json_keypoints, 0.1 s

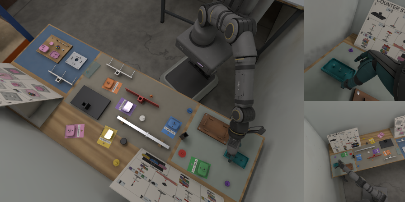R 427 540 846, -11 39 -91, 96 27 0, 48, tips 13 -2 105, 12 81 105, 5 37 62. Base. Camera 704 330 1640, -19 -26 -95, -76 65 -2
{"arm": {"points": [440.1, 493.2, 955.8, 394.0, 531.0, 846.2, 459.6, 549.2, 846.1], "thumb": [12.6, -1.8, 104.6], "index": [12.3, 80.9, 104.9], "middle": [5.5, 36.8, 62.0]}, "base": [0.0, 0.0, 0.000]}

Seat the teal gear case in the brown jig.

{"arm": {"points": [440.3, 492.7, 949.8, 394.7, 531.1, 840.3, 459.9, 549.1, 840.3], "thumb": [12.7, -1.2, 104.7], "middle": [5.5, 36.8, 62.2]}, "base": [-0.1, 0.1, 0.000]}
